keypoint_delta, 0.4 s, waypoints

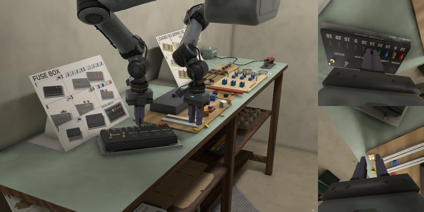R 152 598 1556, 0 100 0, -73 0 68, 27. L -70 570 1479, 0 100 1, 96 0 28, 5. Base. Camera 649, 0 33 95, 100 -1 0

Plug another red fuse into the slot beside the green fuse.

R500500500 L504506501488500496497499499 B500500500
